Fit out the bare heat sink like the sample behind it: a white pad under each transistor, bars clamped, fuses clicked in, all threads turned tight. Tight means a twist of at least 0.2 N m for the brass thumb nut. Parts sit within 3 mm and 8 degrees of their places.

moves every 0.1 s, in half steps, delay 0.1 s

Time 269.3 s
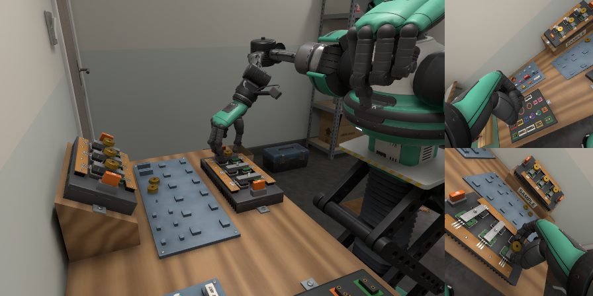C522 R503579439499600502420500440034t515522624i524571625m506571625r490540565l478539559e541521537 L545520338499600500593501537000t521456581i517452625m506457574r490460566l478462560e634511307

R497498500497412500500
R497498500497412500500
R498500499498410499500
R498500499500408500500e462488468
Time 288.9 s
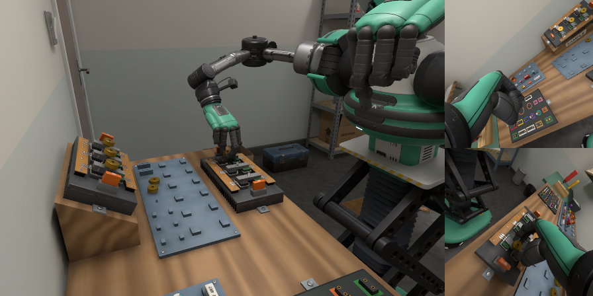C522 R503580439498600503554503416016t511533623i525563625m506565625r490540560l479540554e531519527 L545520337499600500593501537000t521456581i517452625m506457574r490460566l478462560e634510307

R500498500500582500500
R500498500499582502500t515527489i497488496m498482493r500501498l500501499
R500498500499572502500t517527488m499482492l500501499e529500527
R502498501499542502500t518526488i496485494m499484493r500501499
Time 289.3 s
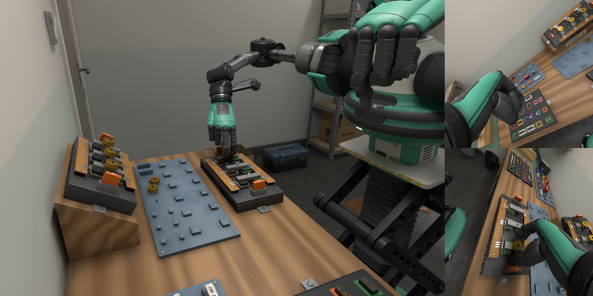C522 R503580440499600503498503400014t506535622i525563625m506565625r490541557l478541552e540521536 L545520337499600500593501537000t521456581i517452625m506457574r490460566l478462560e634510307

R504498501500516500500
Rt519525489i495482493m499489495r500502499
Rt518525489m500492497
Rt512517494i497487496m500495498r500501500
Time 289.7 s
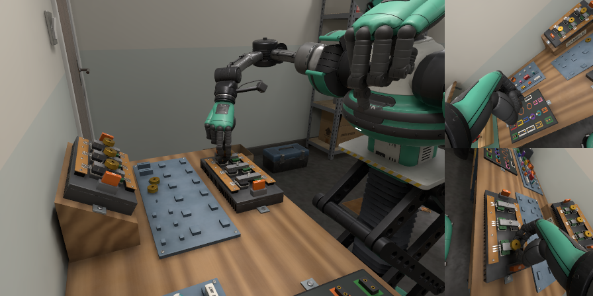C522 R502581440499600503479502402011t508536622i525565625m505559623r490542556l478542551e542520538 L545520337499600500593501537000t521456581i517452625m506457574r490460566l478462560e634511307

Rt503504499i500497499m500499500r500499500
Rt499500500i501500500m500501500
Rt500499500i501501500m500501500r500499500
Rt501498500i501502500m500501500
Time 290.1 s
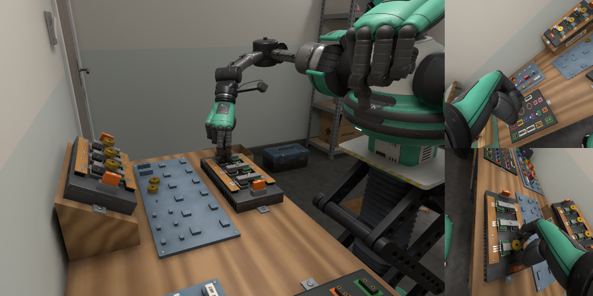C522 R502580440499600503479502402014t506535622i525567625m505562624r490542556l478542551e542520538 L545520337499600500593501537000t521456581i517452625m506457574r490460566l478462560e634511307

Rt502498500i500502500m500502500
Rt504491501i500506500m501507500r500499502l500499501
Rt507488501i499505500m501510500r500499504l501497503
Rt507489502i499503500m502510501l501498505
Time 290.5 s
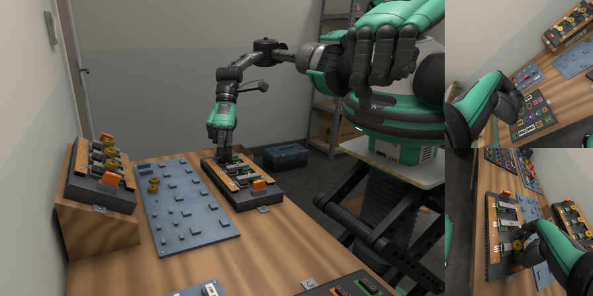C522 R503580440499600503479503402025t509529623i525571625m505567624r490541557l478541552e542520538 L545520337499600500593501537000t521456581i517452625m506457574r490460566l478462560e634511307

Rt504495501i499500500m501505501r500499506l500499503
Ri499499500m500500501l500500502
Rr500500504l500501503
Rt501500500m500498500r500500502
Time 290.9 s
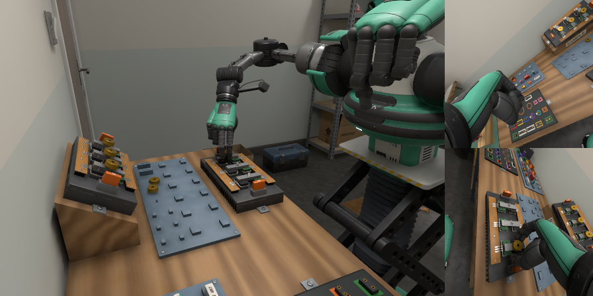C522 R503580440499600503479503402036t514521624i524572625m506573625r491540563l478539556e542520538 L545520337499600500593501537000t521456581i517452625m506457574r490460566l478462560e634511307

Rr500500502l500500503
hold
R500498500499494502500
R498498496497474500500t501507499i500496499m500497499l501500500
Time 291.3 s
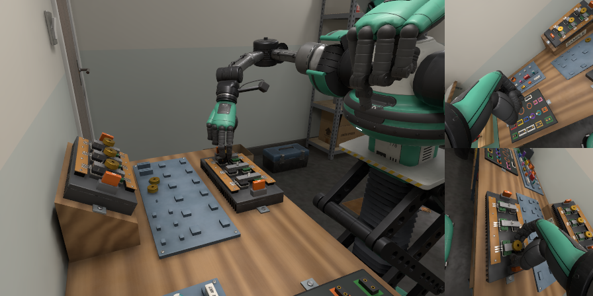C522 R503580440499600503480503402036t515521624i524572625m506572625r490540566l478539559e542520538 L545520337499600500593501537000t521456581i517452625m506457574r490460566l478462560e634511307

R498498496496450499500t500501500i500499500m500499500l501500501
R497500497497424500500t500508499i500496499m500496499r500500499l501500500
R498500499498404499500t499497501i500502501m500501501r499500500
R498500499498394499500t500498501i500501501e439486433
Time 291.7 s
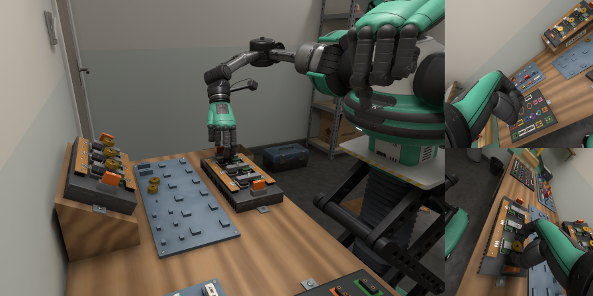C522 R503580439499600501522501402028t515526623i524569625m506569624r490540565l479539559e538520535 L545520338499600500593501537000t521456581i517452625m506457574r490460566l478462560e634511307

R498498499500400500500t500496501r500500501
R499498502502420504500
R499502504505444504500t500504500i500494500m500496500
R499502504503470503500t500510500i500489500m500490500
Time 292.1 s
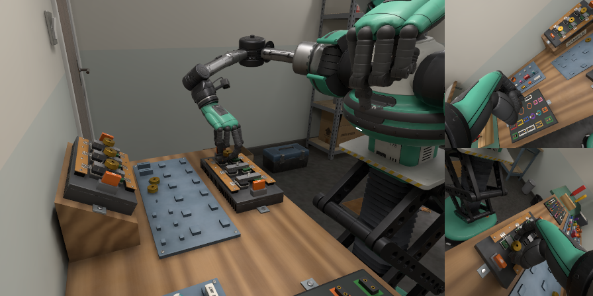C522 R503580439499600501576502435033t515523624i524571626m506571626r490540566l479539559e528518522 L545520337499600500593501537000t521456581i517452625m506457574r490460566l478462560e634511307

Rt500512500m500487500
Rt500501499i500496498m500499499
Rt501509496i499492496m499497496r500500498l500500499
Rt502522491i498486495m499491494r500500497l500500497
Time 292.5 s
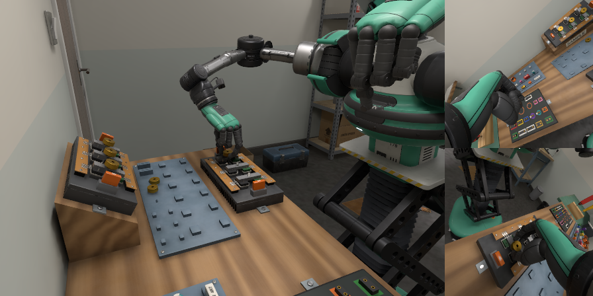C522 R503580439498600502582503442022t515529625i524566626m507566626r490540566l479539559e526518519 L545520337499600500593501537000t521456581i517452625m506457574r490460566l478462560e634511307

Rt503530487i497481493m499486493
Rt504528488r500500497l501500497
R500498503500510500500i497479493m500486495r500500497
R502498504502538501500t504527489m500486495r500500497l501501498
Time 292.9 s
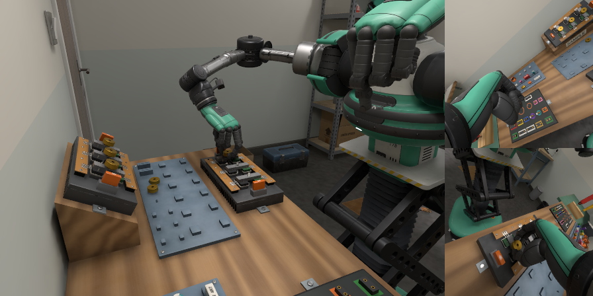C522 R503580439498600502581502441018t515533623i523567626m506564624r490540562l479539556e526518519 L545520337499600500593501537000t521456581i517452625m506457574r490460566l478462560e634511307

R503498505502566501500r500500497l500500498e536498551
R503498505500580500500t505528488r500500497l500500498
R502498504499582502500
R500498503499582502500t509528488i497484494m499484493r499501498l500501498
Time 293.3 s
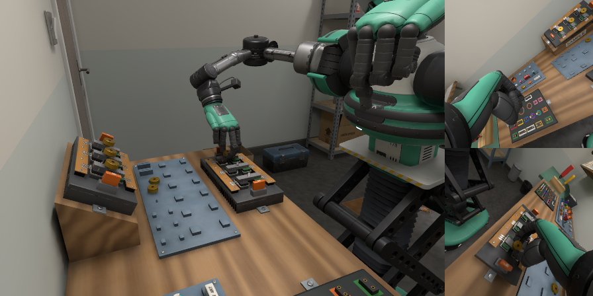C522 R503580440499600503548503412016t510533623i524563625m506565625r491540559l479540553e531518527 L545520337499600500593501537000t521456581i517452625m506457574r490460566l478462560e634510307

R500498500499582502500
R499498502500584500500t515527489i497486495m499482492
R497498500499574502500t518527489r500501499l500501499
R497498500499546502500t520526489
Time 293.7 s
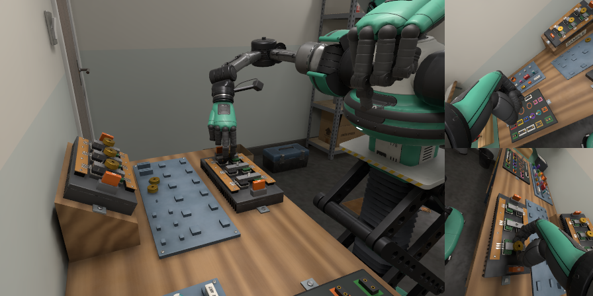C522 R504580440500600504493504400014t504534622i525562625m506566625r490540557l479541552e540520536 L545520337499600500593501537000t521456581i517452625m506457574r490460566l478462560e634510307

Rt521527488m498481491r500501499
hold
Rt523528488r500502499
Rt516519494i498491497m499487495r500501500
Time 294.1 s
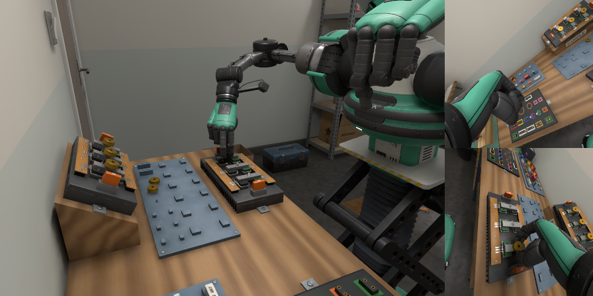C522 R504580439500600503482503402015t504534622i524561625m507567626r490541556l478541551e542521538 L545520337499600500593501537000t521456581i517452625m506457574r490460566l478462560e634510307

Rt504505499i500498499m500497499r500499500
Rt500499500i500501500m501501500
Ri500501500m500502500r500499500
Rt500497500i499501500m500502500
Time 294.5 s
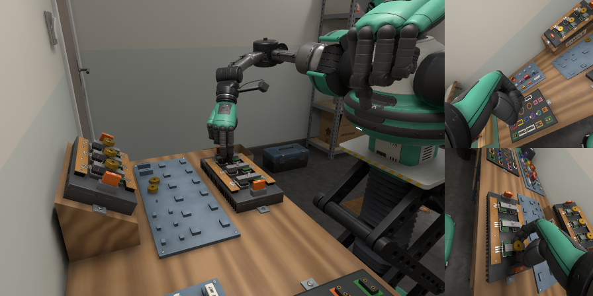C522 R504580440499600503481503402019t504533622i525564625m507568626r490541556l478541551e542521538 L545520337499600500593501537000t521456581i517452625m506457574r490460566l478462560e634510307

Rt500497500i499501500m500502500
Rt503491501i499506500m500506500r500499502l500499501
Rt507491502i499508500m499505500r500499503l501497503
Rt508493502i499508500m499502500r500500507l500498505
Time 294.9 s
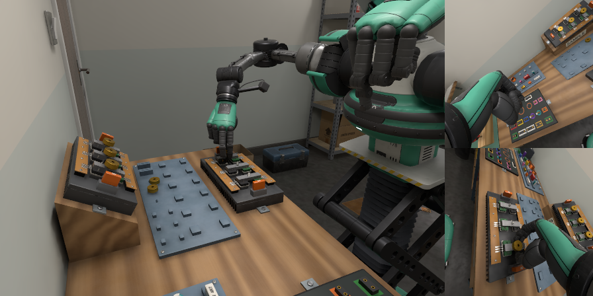C522 R503580440499600503480503402028t505527622i524568625m507572626r490540557l478541552e542521538 L545520337499600500593501537000t521456581i517452625m506457574r490460566l478462560e634510307

Rt507497502i500503500m499499500r500500506
Rt504499501l500500502
Rt503499500i500498500r500500502l501500502
Rr500500502
Ri500499500
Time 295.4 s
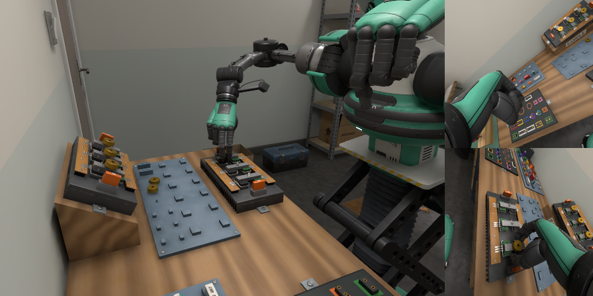C522 R503580440499600503480503402036t514522624i523572625m506573626r490540564l479539557e542521538 L545520337499600500593501537000t521456581i517452625m506457574r490460566l478462560e634510307

Rl500500502
R500492500t500499500i500501500
R498474499500502500500
R485462493502508501500l500500501e491482492
R447468473503522505500e468470470
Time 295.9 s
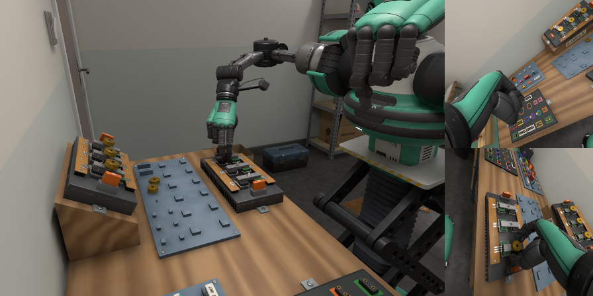C522 R503578440499600503479503402037t515521624i523573626m506573626r490540566l479539559e542521538 L545520337499600500593501537000t521456581i517452625m506457574r490460566l478462560e634510307

R408480457504534508500e446462444
R389492446505542510500e437460426
R382496442505544510500
R382500442505546512500
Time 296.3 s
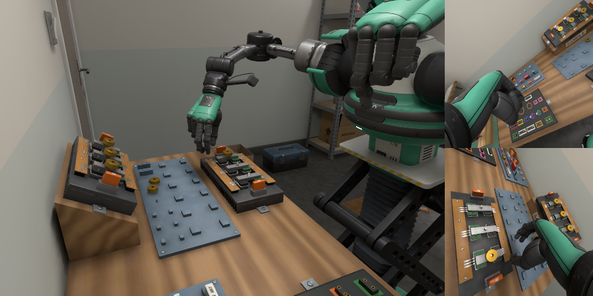C522 R487573432495600506459504409037t515521624i523573626m506573626r490540566l479539560e533513528 L545520337499600500593501537000t521456581i517452625m506457574r490460566l478462560e634510307

R385504444504546514500
R394514449501542514500e457488406
R410530461500534513500e466498416
R441550479501520508500
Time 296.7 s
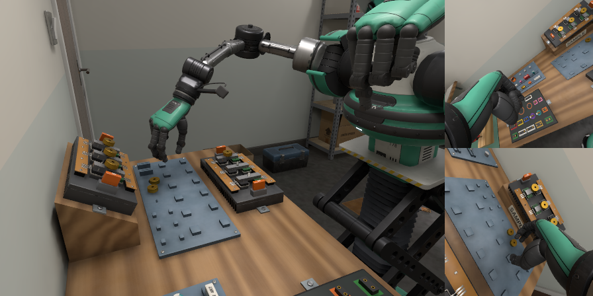C522 R463574421490599511432502427037t515521624i523573626m506573626r490540566l479539560e522509509 L545520337499600500593501537000t521456581i517452625m506457574r490460566l478462560e634511307

R471560497
R488546505500502503500
R496528505
hold
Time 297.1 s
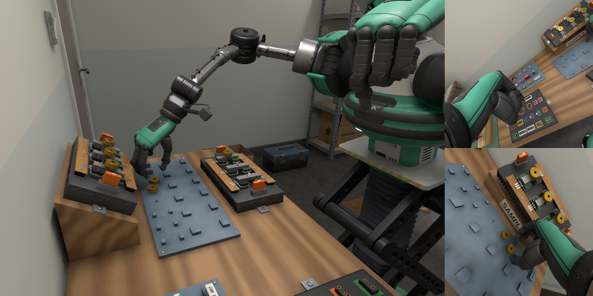C522 R455584418488598513426500433037t515521624i523573626m506572626r490540566l479539560e519513501 L545520337499600500593501537000t521456581i517452625m506457574r490460566l478462560e634511307

R500504500
hold
hold
R502500501
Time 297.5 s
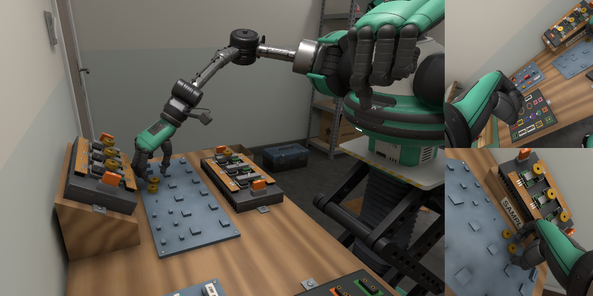C522 R455586418487598513426499433037t515521624i523573626m506572626r490540566l479539560e518513501 L545520337499600500593501537000t521456581i517452625m506457574r490460566l478462560e634511307

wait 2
R499506502
R500514503
R500518503
R497518503
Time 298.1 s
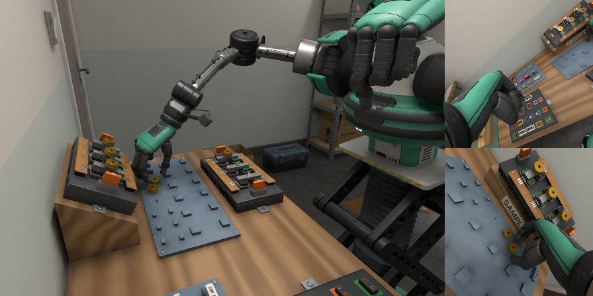C522 R455587419487598513426499433037t515521624i523573626m506572626r490540566l479539560e518514501 L545520337499600500593501537000t521456581i517452625m506457574r490460566l478462560e634511307

R497514503
R499508502t500502500i500497500m500496499
R500504500t500508500i500491500m500494499
Rt500511500i500492500
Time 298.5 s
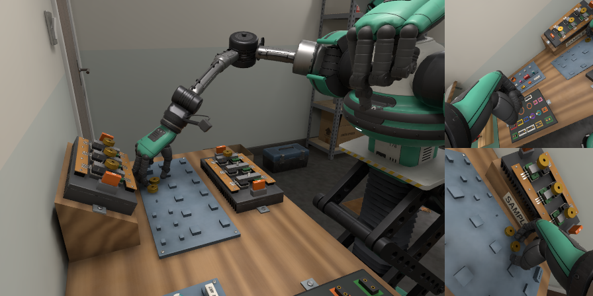C522 R454590419487598513426499433036t515521624i523572626m506572626r490540566l479539560e518515501 L545520337499600500593501537000t521456581i517452625m506457574r490460566l478462560e634511307

Rt500504500i500494500m500495500
Rt500504500i500496499m500496500
Rt501499500i500499500m500499501
Rt501507498i500496499m500499499l500500499
